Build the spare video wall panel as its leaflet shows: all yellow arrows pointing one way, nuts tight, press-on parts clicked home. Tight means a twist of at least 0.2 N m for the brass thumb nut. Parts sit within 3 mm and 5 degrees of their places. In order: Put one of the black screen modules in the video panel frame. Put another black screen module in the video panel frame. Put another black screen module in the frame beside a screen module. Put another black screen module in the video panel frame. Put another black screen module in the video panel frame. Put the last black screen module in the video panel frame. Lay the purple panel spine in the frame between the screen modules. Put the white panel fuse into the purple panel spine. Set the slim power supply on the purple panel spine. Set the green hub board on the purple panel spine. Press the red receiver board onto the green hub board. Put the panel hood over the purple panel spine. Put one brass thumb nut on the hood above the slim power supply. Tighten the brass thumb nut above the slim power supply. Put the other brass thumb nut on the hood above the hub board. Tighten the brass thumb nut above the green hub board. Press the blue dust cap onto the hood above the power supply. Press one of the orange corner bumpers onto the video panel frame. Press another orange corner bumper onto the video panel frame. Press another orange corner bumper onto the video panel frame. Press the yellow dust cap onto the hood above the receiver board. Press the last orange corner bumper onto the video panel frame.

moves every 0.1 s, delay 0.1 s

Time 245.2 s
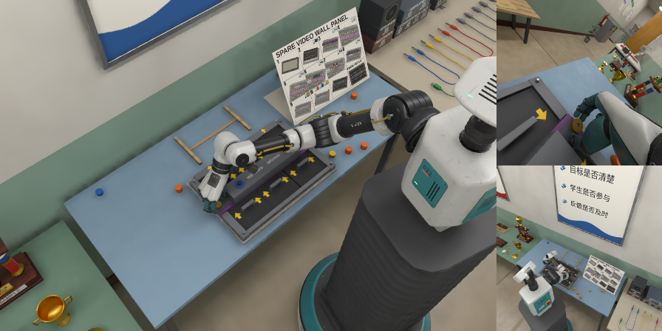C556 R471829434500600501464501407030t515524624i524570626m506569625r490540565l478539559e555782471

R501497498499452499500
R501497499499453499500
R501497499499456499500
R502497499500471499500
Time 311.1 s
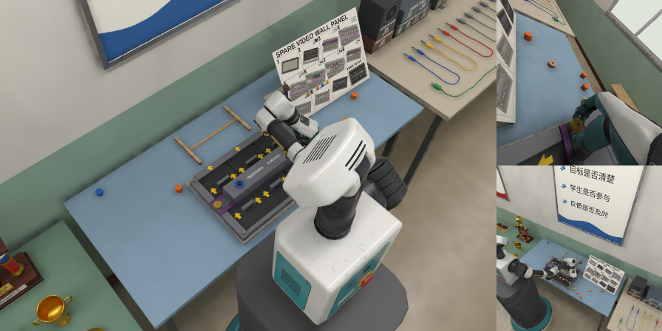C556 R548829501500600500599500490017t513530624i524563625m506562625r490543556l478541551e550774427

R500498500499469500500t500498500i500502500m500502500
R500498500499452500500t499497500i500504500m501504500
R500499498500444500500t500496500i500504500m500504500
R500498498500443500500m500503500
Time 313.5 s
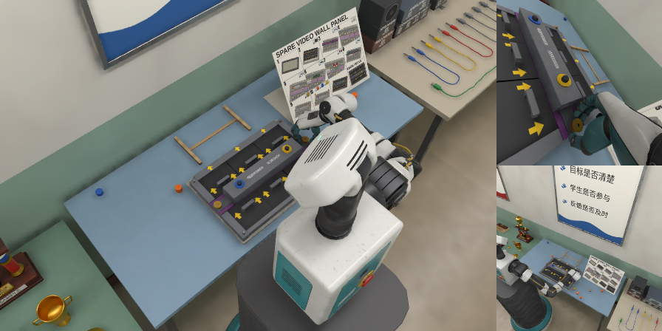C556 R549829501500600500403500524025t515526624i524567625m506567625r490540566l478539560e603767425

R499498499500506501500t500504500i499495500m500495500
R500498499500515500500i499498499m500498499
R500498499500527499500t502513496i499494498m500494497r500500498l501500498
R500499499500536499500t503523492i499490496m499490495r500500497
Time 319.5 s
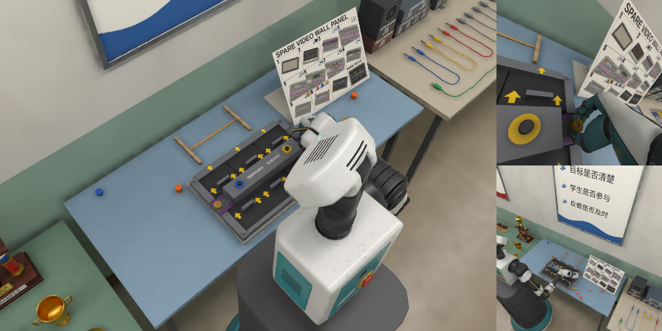C556 R549829501499600499506501600017t515530624i524562626m506563625r490540559l479540554e586785407

R500499499500558498500t503520493i498487495m500491496r500501498
R500499499500558499500i497488496r500501498l500501499
R500499499499558499500t503519494m499492497l500501499
R500499499499558499500t504521493r499501499
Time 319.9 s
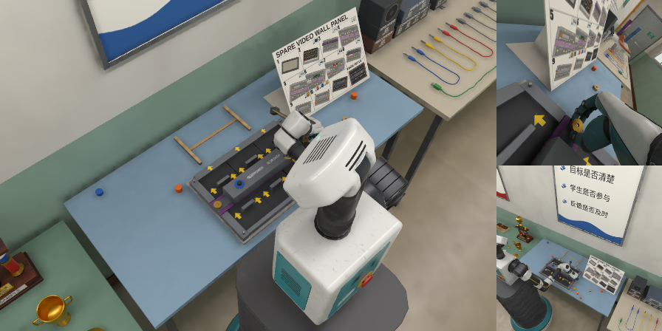C556 R549829501499600500578501562018t515529624i525561626m506563625r490541557l478541552e562784414

R500499499499557499500
R500498498500551499500t504522492i497487495m500491496r500502500
R500498498500530499500
R500498498500510500500
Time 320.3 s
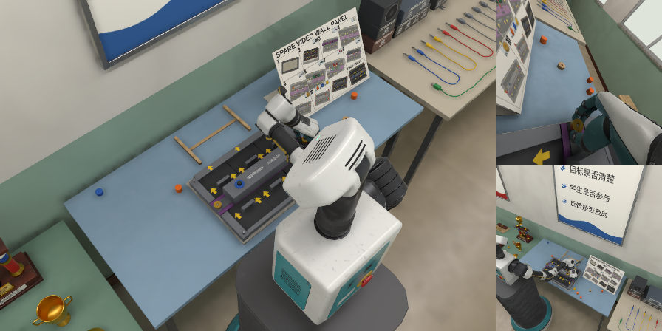C556 R549829501500600500600500492018t515530624i524561626m506563625r490543556l478542551e549773427

Rt504524492i498486495m499490496
Rt504526491i498485495m499489496
Rt504523492i498486495m500490496
R500498498500496500500t501511497i498494498m500496498
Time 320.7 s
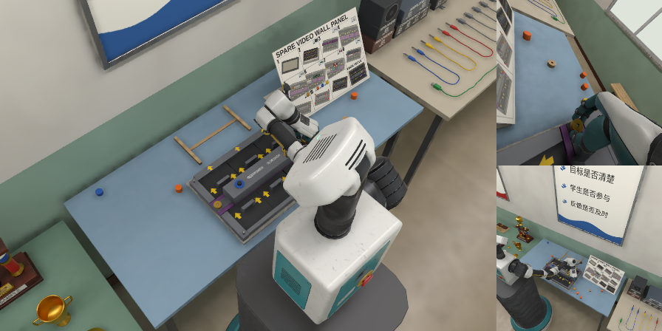C556 R549829501500600500599500488017t515530624i525561626m506563625r490544556l478542551e549773428

R500498499500490500500t500499500i499501500m500501500
R500499499500474500500t500497500i499503500m500503500
R500499499500456501500t500496500i500504500m500505500
R500499498500446501500t499496500i500507499m500506500r500499502l500499501
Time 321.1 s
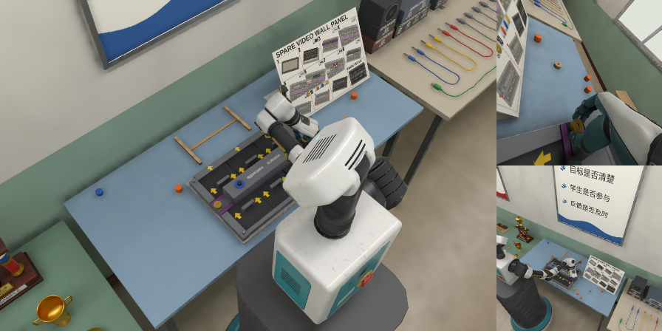C556 R549829501500600499599500514023t516527624i524564626m506565625r490544556l478542551e555780420

R500498499501443500500t499498500i500506499m500503500r500498506l500499503
R500497499501443500500i500503500r500499503l500499503
R500497499501443500500r500497504l501499506
R500498499500443501500i500499500r500498504
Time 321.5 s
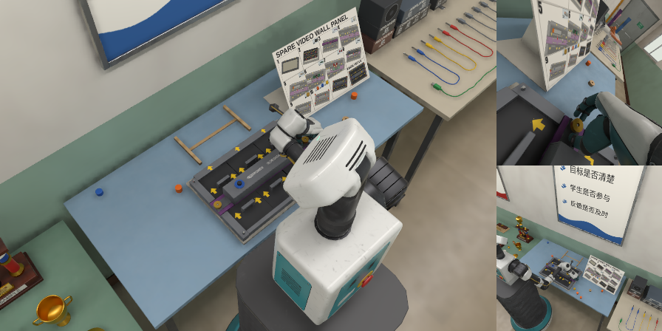C556 R549829501500600499557501582031t515524624i524571625m506569625r490542560l478540554e575787408

R500498500500443501500r500499505l501499504
R499498500500445501500
R499498500500447502500
R499498500500450502500
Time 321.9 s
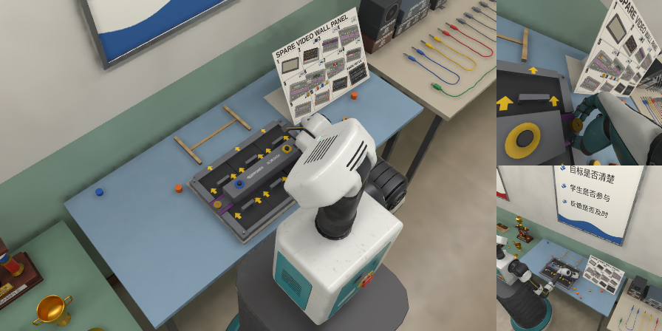C556 R549829500501600499479501598030t515524624i524569625m506569625r490540566l479539559e598780409

R500497500500456502500
R500498500500460501500
R500498500500461501500
R499498501499461501500
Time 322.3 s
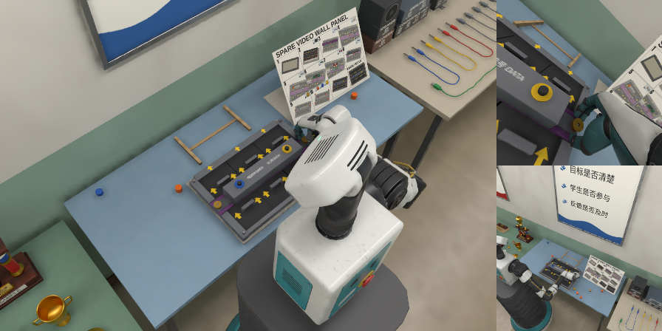C556 R549829500501600500425501566030t515524624i524569625m506569625r490540566l479539559e606771417

R500497501499461501500
R499496500500472501500
R499497499500487501500
hold
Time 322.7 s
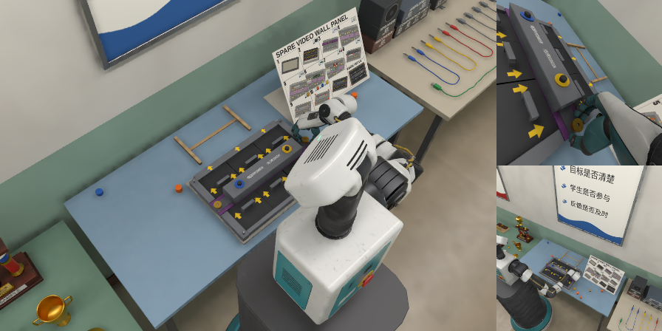C556 R549829501500600500403500525030t515524624i524570625m506569625r490540566l479539559e603768424

hold
hold
R500498500500501500500t500505500i500495500m500496500
R500498500500502500500
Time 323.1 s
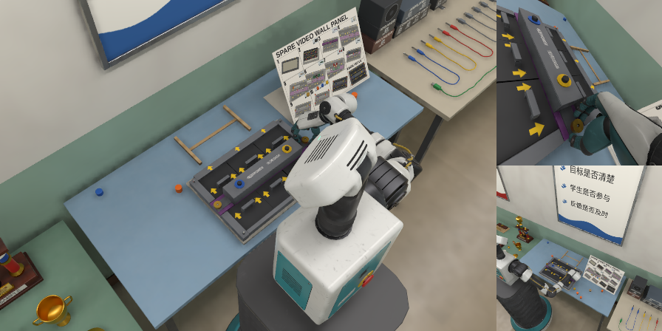C556 R549829501500600500403500524030t515524624i524569625m506569625r490540566l479539559e603767425

R500498500500504500500i500495500m500496500
R499498499500509500500t500504500i500495500m500496500
R499498499500521500500t500499500i500495500m500496500
R500499499500533500500t501506498i499498499m500498499
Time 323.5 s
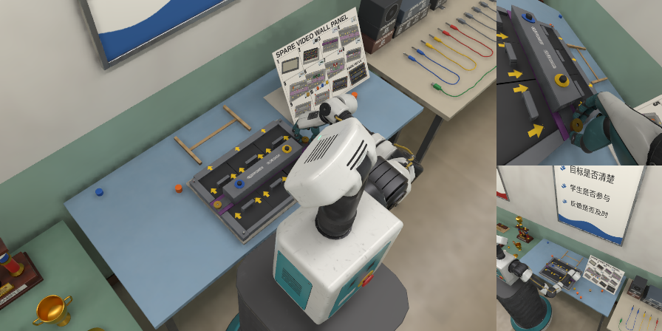C556 R549829501500600499406500535021t514528625i524564626m506564625r490540566l479539559e605768422

R500499498500538500500t502516495i498494497m500495497r500500498l500500498
R499499498500540500500t503525491i497490496m500491495r500500497
R499498499501542499500t504525491i498487496m500489495l501500497
R499498500501544499500r500500497
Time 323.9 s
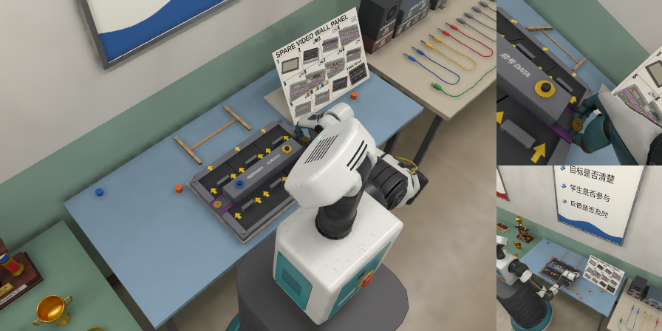C556 R549829501500600499438501579018t514531623i524564625m506564624r490540563l479539557e604775412

R499498500500548499500m499488496r500500497l501501498
R499498500500554499500r500500497l500500498
R499499500500557499500r500500497l500500498
R499499500500558499500
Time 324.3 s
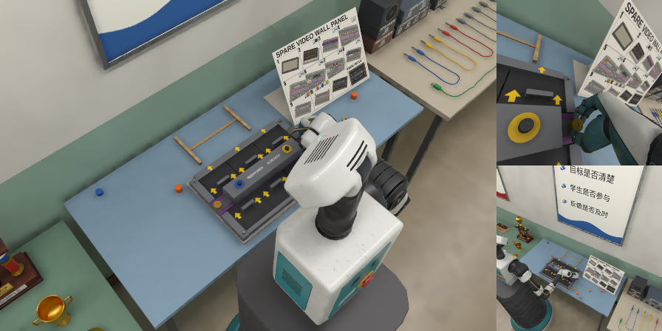C556 R549829501499600499505501600017t515531624i525563625m505563625r491540560l479539555e586785407

R499499500500558499500m500490496r500501497l500501498
R500499500500558499500
R500499500499559499500
R500499500499558499500m500491496r499501499l500501499
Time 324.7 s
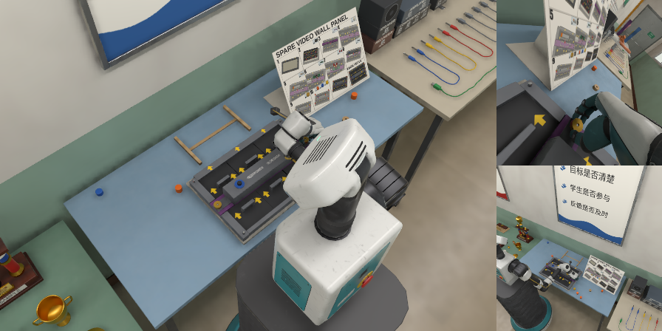C556 R549829501499600500578501562017t515530624i525562625m505562625r491541557l479540552e563784414

R500499500499558499500
R500498499499552499500
R500498499499531499500r500502499l500501499
hold
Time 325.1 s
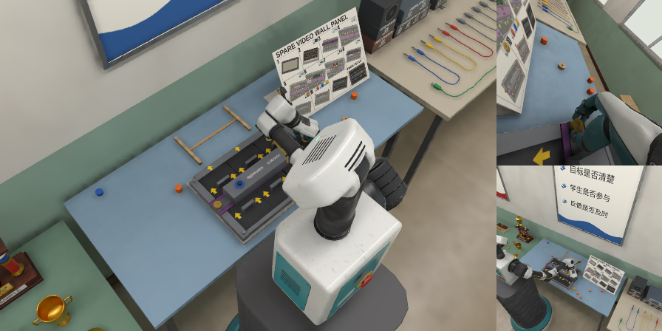C556 R548829501500600501600500492017t514531624i525562625m505563625r490542556l478541552e549774427

hold
R501498498499495501500t505522492i497490496
R500498498499486501500t502510497i499495498m500496498
R500499499499469500500t499500500i501500500m500501500
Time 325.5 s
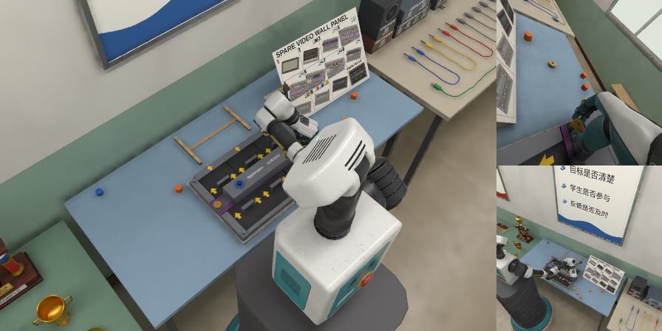C556 R548829501500600500600500493017t514530624i524563625m505563625r490543556l478542551e551775426

R500499499500453500500t499498500i501502500m500503500
R500498499500444500500t499496500i500504500m500505500
R501498499500442500500i500504500
R500499498500441500500t499498500i500503500m500502500
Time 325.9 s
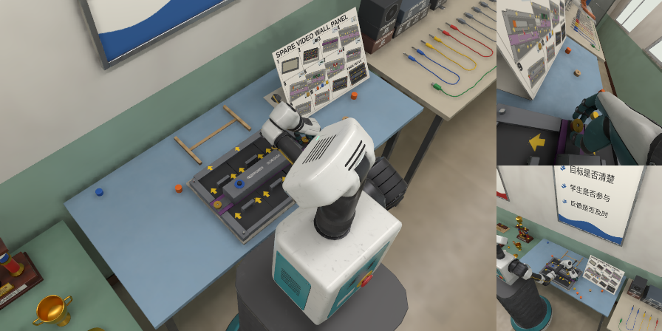C556 R549829501500600500582500557025t514526624i525566625m505567625r490543556l478542551e565785412

R500499498500442501500
R499498499500442501500t500499500i499501500r500498502l500499502
R499498499500443501500t501499500i499501500m501501500r500497504l501498503
R499498499500445501500t502499500r500498507l501498506
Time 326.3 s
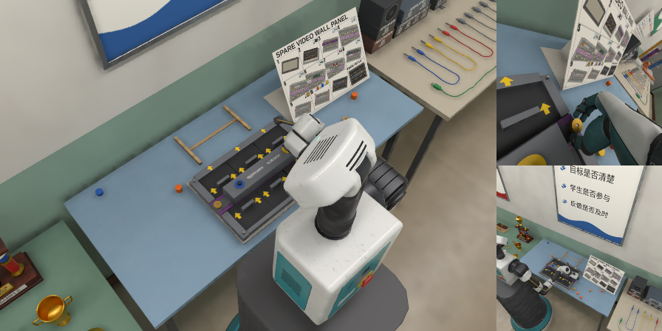C556 R549829501501600499513500599028t513525624i524568625m505568625r490542557l478541552e589784407

R499498499500446501500l500499503
R499498499500452501500i500501500r500500503
R499498499500457501500r500500502l500500502
R499499499499459501500r500500502
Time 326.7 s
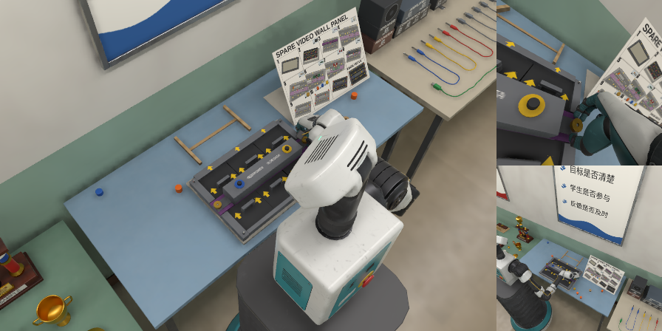C556 R549829501501600500443501582030t515524624i524569625m506569625r490540563l478540556e605774413

R499498500499461501500r500500502
R500498500499461501500r500500502l500500502
R500497500499463501500
R499497500500475501500
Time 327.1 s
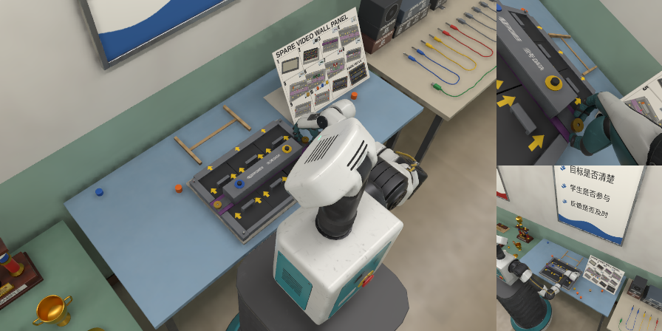C556 R549829501501600500408501539030t515524624i524569625m506569625r490540566l478540559e604768423

Rl501499501
hold
hold
R499498499499501501500t500505500i500495500m500496500
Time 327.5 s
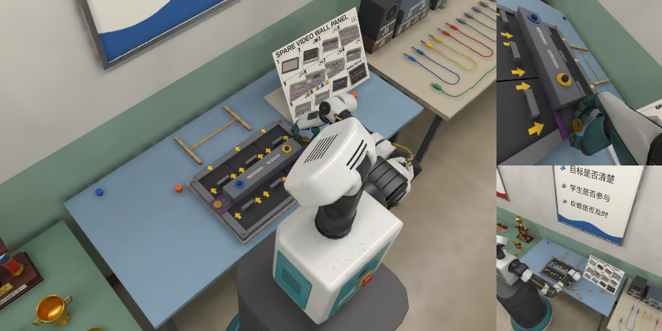C556 R549829501500600500403500525030t515524624i524569625m506569625r490540566l479539560e603768425

R499498499t500509500i500491500
R500498499500504500500t500503500i500496500m500496500
R500498499500509500500t500498500i500496500m500496500
R499499499500521500500i500501500m500496500
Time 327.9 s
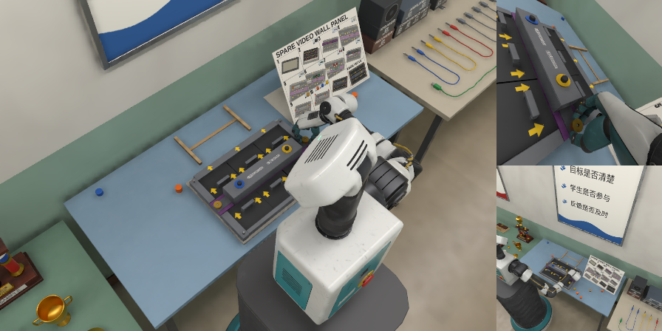C556 R549829501500600499404500529022t515528624i524564625m506565625r490540566l479539560e604768424

R500499499500533499500t501510498i499496499m500498499r500500499l500500499
R500499499500538500500t502521494i498491497m500493496r500500497l500500497
R499498499500539500500t503527491i498487496m499489495l501500497
R499498499501539500500r500500497
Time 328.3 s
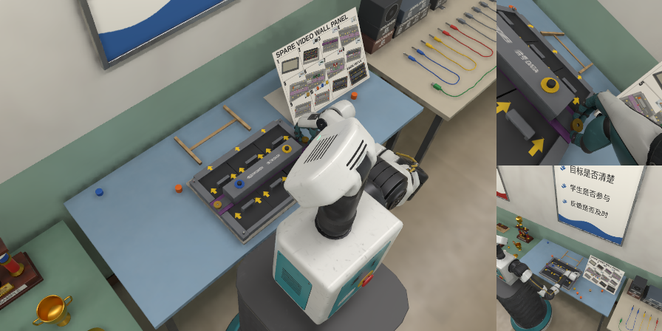C556 R549829501499600499428500569018t515530624i524563625m506564624r490540564l479539558e606773415

R499498500501542499500t503521493m500490496r500500497l501501497
R499498500500548499500t503523491i497486495m500489495r500500497
R499498500500552499500r500500497l500500498
R499498500500556499500t503524491r500500497l500500498
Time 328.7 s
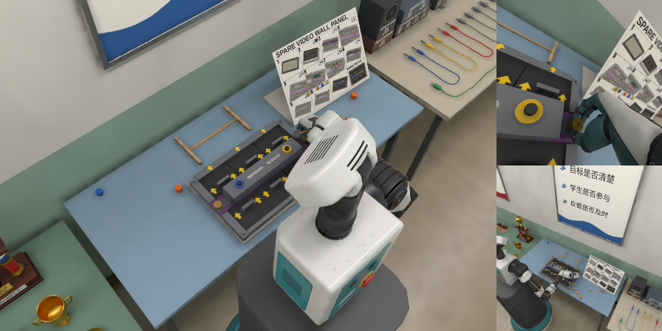C556 R549829501499600499483501599017t515531624i525563625m506563624r490540561l479540555e593783407

R500498500500558499500m500489496l500500498
R500498500499558499500
R500499500499558499500m500490496r499501498l500501499
R500499500499558498500t503522492i497488496m500491496l500501499
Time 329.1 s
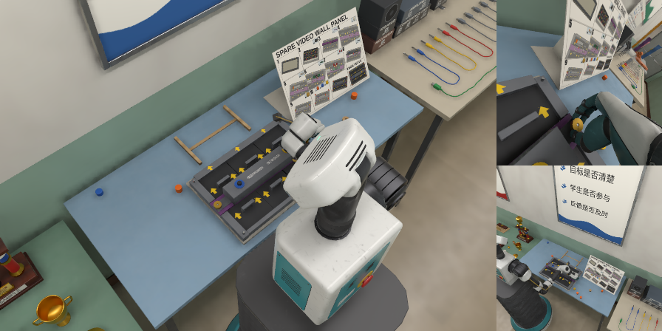C556 R549829501498600499562502579017t515531624i525562625m506563625r491540558l479540553e569786411

R500498499499558498500t503524491i497487496m500490496l500501499
R500498499499558499500r500501499l500501499
R500498499499552499500i497486495r500502499
R500498498499532499500t503522492i498488495m500491496l500501499
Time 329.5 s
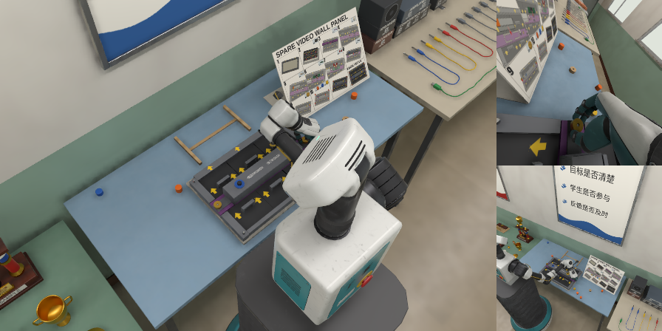C556 R548829501499600500600501508017t514531624i524562625m506563625r490541557l478541551e551775425

R501498498500512500500t503519494i498489496m500492497
Rt503517495i498490497m500493497
R500498498500500500500
R500498498t503520493i497489496m500492497
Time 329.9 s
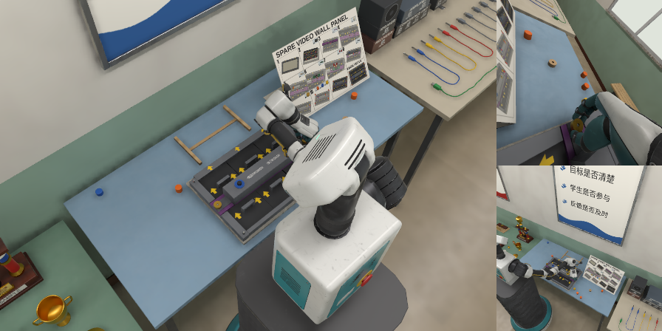C556 R549829501499600500599501489017t514530624i524562625m506563625r490543556l478542551e549773428

Rt503522492
R500498498500496500500t501511497i499494498m500496498
R500498498500491500500t500499500i501500500m500501500
R500498498500476500500t500497500i501502500m500502500
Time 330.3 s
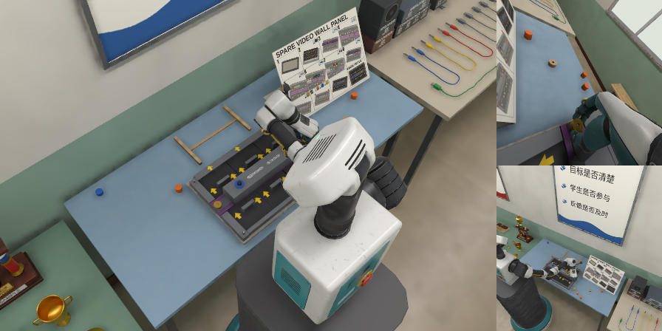C556 R548829501500600499600500492018t515530624i524563625m505563625r490543556l478542551e550775426

R500499499500458501500t499496500i500504500m500504500
R500499499501447501500t499496500i500504500m500504500
R500498499501444501500
R500498499501442500500t500498500i500502500r500499502l500499501
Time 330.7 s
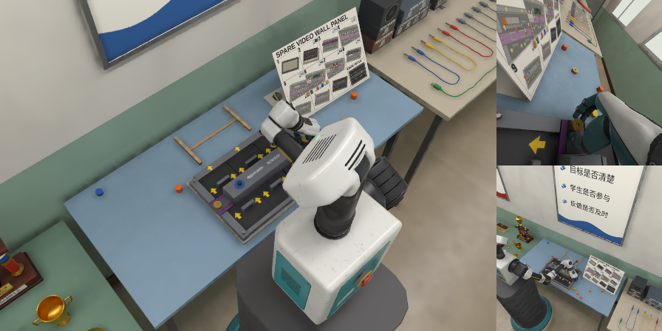C556 R549829501499600499586501550027t514525624i525567625m505568625r490543556l478542551e564785413

R500498499501443500500i499501500r500497503l501497503
R500498499501443501500i499501500m501501500r500498506l500499504
R499498499501442502500r500499504l500499503
R499498500500444502500r500500503l501499505
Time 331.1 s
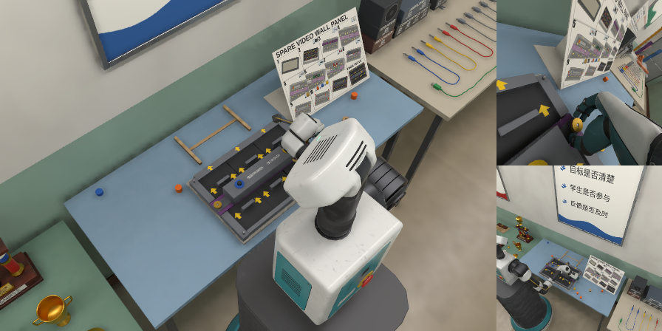C556 R549829501500600499521501598030t514524624i524569625m506569625r490540561l478540554e587785407

R499498500500448501500r500500502
R499497500501451501500t501500500r500500502l501500504
R499498500500456502500r500500502l500500502
R500498500500459502500r500500502
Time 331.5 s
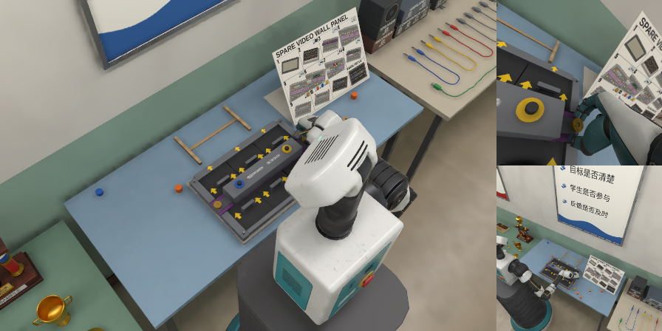C556 R549829501501600500449501586030t515524624i524569625m506569625r490540564l479539559e604775413

R500498500500461501500r500500502
R500498500500461501500
R499498501499461501500
R499497501499469501500
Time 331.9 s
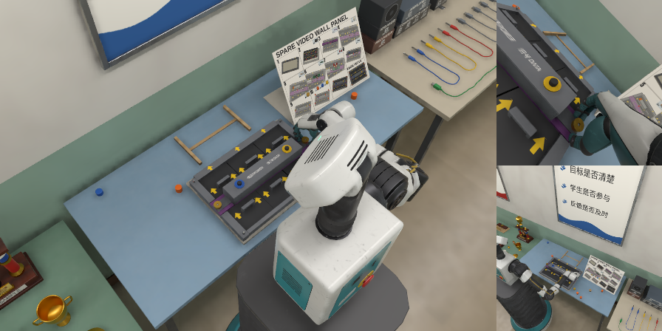C556 R549830501500600500410500544031t515524624i524570626m506569625r490540566l479539560e604768422

R499497499499484501500
R500497498
Ri500497499
Ri500499500
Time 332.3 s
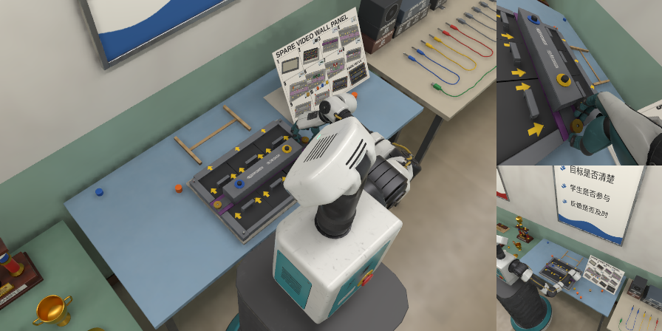C556 R549829501500600499403500524030t515524624i524569625m506569625r490540566l479539560e602767425

hold
hold
hold
R499498499501501500500t500505500i500495500m500496500
